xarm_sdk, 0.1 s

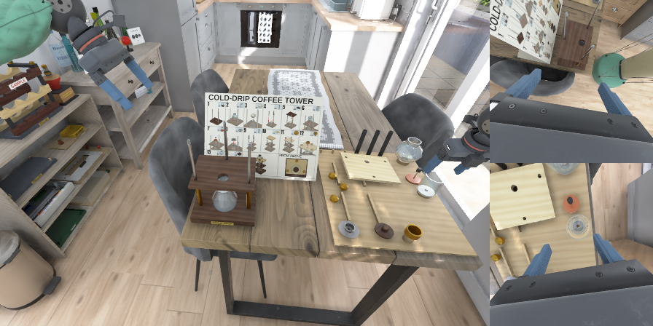R 624 -660 147, 25 -3 -97, -14 -99 0, 80. L 736 202 379, -10 -52 -85, -98 19 0, 110. Base. Camera 144 -11 644, 75 -7 -66, -9 -100 0
right.set_servo_cartesian([624.2, -659.9, 146.7, -179.9, -14.5, -8.1])
right.set_gripper_position(621)
left.set_servo_cartesian([736.4, 202.5, 379.4, 179.7, -32.0, -100.7])
left.set_gripper_position(850)
base.move(0.0, 0.0, 0.0)

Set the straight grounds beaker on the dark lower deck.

right.set_servo_cartesian([630.6, -680.0, 132.6, -180.0, -15.1, -10.0])
left.set_servo_cartesian([736.6, 202.7, 379.2, 179.6, -32.0, -100.7])
